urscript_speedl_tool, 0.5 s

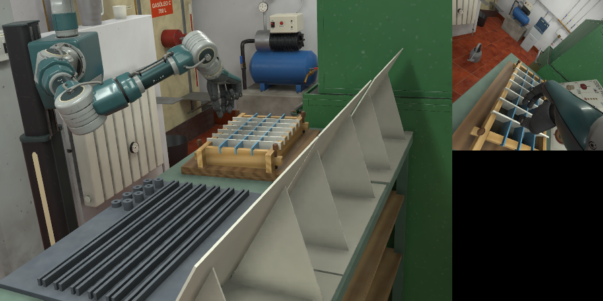R -37 387 1417, 5 100 3, 45 -5 89, 22, tips 15 28 124, 24 66 126, 6 66 125, -10 40 65, -21 39 60. Base. Camera 551, -2 34 94, 100 7 0

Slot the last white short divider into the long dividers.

speedl(in_tool([0.062, 0.002, -0.042, 0.00, -0.01, 0.02]), a=5)
rq_move(176)
set_thumb([0.000, 0.000, 0.000])
set_index([0.000, 0.000, 0.000])
set_middle([0.000, 0.000, 0.000])
set_ring([0.000, 0.000, 0.000])
set_little([0.000, 0.000, 0.000])
set_base([0.000, 0.000, 0.000])
